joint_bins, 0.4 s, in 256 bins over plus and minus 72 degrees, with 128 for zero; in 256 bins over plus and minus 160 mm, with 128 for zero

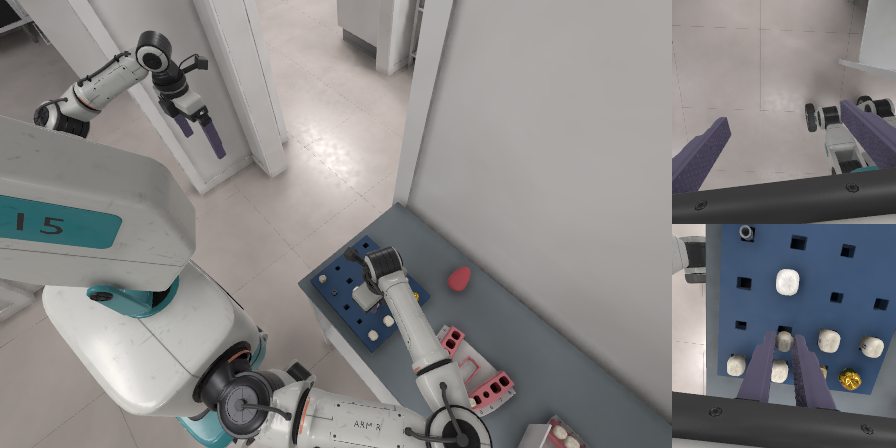R joints 99 65 -101 123 -88 85 -21, 376 -271 926, 0 0 -100, 98 -19 0, 20. L joints 125 61 -94 101 112 -113 43, 400 330 1145, 0 0 -100, 0 -100 0, 128. Torso joints 364. Base. Camera 131 -388 1786, 37 35 -86, 62 -78 -5

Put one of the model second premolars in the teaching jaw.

135 143 136 125 136 142 86 30 128 128 128 128 128 128 128 255 128 128 128 128
